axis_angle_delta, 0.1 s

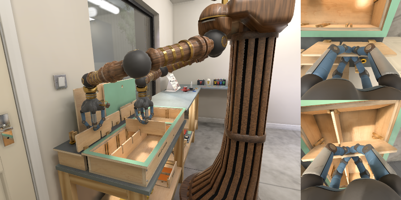R 506 190 59, -6 1 -100, -64 76 5, 8, tips 0 -14 175, 12 -4 175, -1 13 175, -12 3 175. L 725 442 90, 0 0 -100, -71 71 0, 8, tips 0 14 176, 11 4 175, -3 -14 176, -13 -3 176. Base. Camera 70 1174 452, 36 -91 -22, -93 -36 -3

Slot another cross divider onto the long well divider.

right position: 0.0 0.0 -1.7; gripper: 0.0; thumb: -0.7 2.5 -1.9; index: -3.6 2.4 -3.3; middle: 1.5 -4.2 -4.1; ring: 3.6 -2.3 -3.1
left position: -0.2 0.0 2.7; rotation: -0.08 0.09 0.99 0.4; gripper: 0.0; thumb: -0.1 -2.4 -1.7; index: -3.0 -1.1 -2.3; middle: 0.7 3.5 -2.7; ring: 3.4 1.1 -2.7
base: 0.0 0.0 0.0
